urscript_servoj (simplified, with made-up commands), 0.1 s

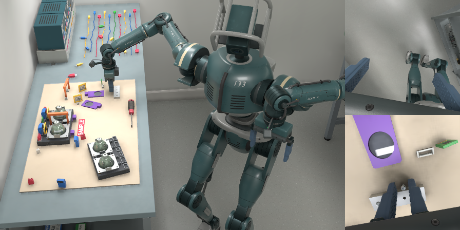R joints 75 127 -98 96 -83 69 15, 107 -659 30, 0 0 -100, -75 -67 0, 20. L joints -13 127 35 106 130 -96 34, 365 316 323, 0 0 -100, 0 -100 0, 110. Torso joints 376. Base. Camera 1443 740 1339, -63 -48 -61, -60 80 -1
right: servoj([1.3068, 2.2205, -1.7144, 1.6739, -1.4405, 1.2079, 0.2600])
right: rq_move(208)
left: servoj([-0.2244, 2.2215, 0.6181, 1.8451, 2.2706, -1.6686, 0.5910])
left: rq_move(0)
set_torso([0.376])
set_base([0.000, 0.000, 0.0000])

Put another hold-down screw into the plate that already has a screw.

right: servoj([1.3090, 2.2146, -1.7332, 1.6703, -1.4425, 1.1898, 0.2599])
